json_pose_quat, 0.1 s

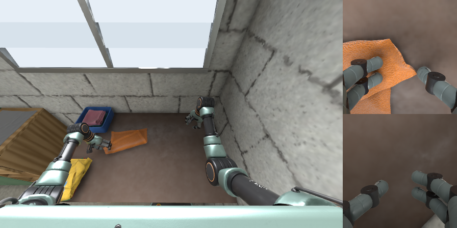R 578 -136 117, 10 17 -98, 70 69 19, 29, tips 0 -24 146, 12 23 147, -12 23 147. L 451 455 23, 1 -14 -99, -7 99 -14, 44, tips 0 31 145, 12 -30 146, -12 -30 147. Base. Head 0 50. Camera 131 2 768, 64 0 -77, 0 -100 0
{"right": {"position": [0.578, -0.136, 0.117], "rotation": [0.014, 0.380, 0.920, 0.099], "gripper": 0.029, "thumb": [0.000, -0.024, 0.146], "index": [0.012, 0.023, 0.147], "middle": [-0.012, 0.023, 0.147]}, "left": {"position": [0.451, 0.455, 0.023], "rotation": [0.001, -0.034, 0.997, -0.068], "gripper": 0.044, "thumb": [0.000, 0.031, 0.145], "index": [0.012, -0.030, 0.146], "middle": [-0.012, -0.030, 0.147]}, "base": [0.000, 0.000, 0.000], "head": [0.001, 0.874]}

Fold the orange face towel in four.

{"right": {"position": [0.578, -0.136, 0.118], "gripper": 0.030, "middle": [-0.012, 0.023, 0.146]}, "left": {"position": [0.451, 0.455, 0.021]}, "head": [0.001, 0.872]}
